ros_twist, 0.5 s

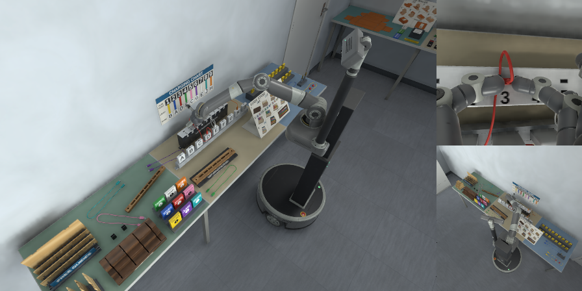R 766 391 152, 54 -18 -82, -11 -98 15, 8, tips 0 -18 158, 30 94 177, 0 13 161, -30 94 176. Base. Camera -186 1324 1442, 40 -51 -76, -79 -61 0

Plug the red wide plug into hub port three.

twist: {linear: {x: 0.000, y: 0.000, z: 0.003}, angular: {x: 0.00, y: 0.00, z: 0.00}}
gripper: {position: 0.000}
thumb: {thumb_x: 0.000, thumb_y: -0.012, thumb_z: 0.007}
index: {index_x: 0.000, index_y: -0.002, index_z: 0.000}
middle: {middle_x: 0.000, middle_y: 0.018, middle_z: 0.012}
ring: {ring_x: 0.000, ring_y: -0.004, ring_z: 0.002}
cmd_vel: {linear: {x: 0.000, y: 0.000}, angular: {z: 0.000}}
